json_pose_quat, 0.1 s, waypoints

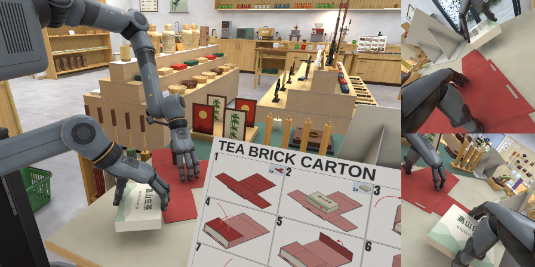R 435 -3 68, 0 1 -100, 93 36 0, 96, tips 17 -13 122, 29 103 124, 6 100 125, -17 100 122. L 457 240 15, 2 -3 -100, -59 81 -3, 96, tips 17 7 122, 29 -106 123, 6 -107 125, -18 -107 121. Base. Camera 690 -468 473, -21 89 -40, 97 23 1
{"right": {"position": [0.435, -0.003, 0.068], "rotation": [0.004, -0.566, -0.824, -0.003], "gripper": 0.096, "thumb": [0.017, -0.013, 0.122], "index": [0.029, 0.103, 0.124], "middle": [0.006, 0.100, 0.125], "ring": [-0.017, 0.100, 0.122]}, "left": {"position": [0.457, 0.240, 0.015], "rotation": [0.007, -0.311, 0.950, -0.016], "gripper": 0.096, "thumb": [0.017, 0.007, 0.122], "index": [0.029, -0.106, 0.123], "middle": [0.006, -0.107, 0.125], "ring": [-0.018, -0.107, 0.121]}, "base": [0.000, 0.000, 0.000]}

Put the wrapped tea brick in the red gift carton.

{"right": {"position": [0.436, -0.003, 0.069], "rotation": [0.004, -0.591, -0.807, -0.003], "gripper": 0.083, "thumb": [0.019, 0.027, 0.126], "index": [0.030, 0.084, 0.128], "middle": [0.006, 0.084, 0.125], "ring": [-0.018, 0.091, 0.122]}, "left": {"position": [0.457, 0.240, 0.009], "rotation": [0.000, -0.274, 0.962, -0.009], "thumb": [0.015, 0.008, 0.122], "middle": [0.006, -0.110, 0.125]}, "base": [0.000, 0.000, 0.001]}
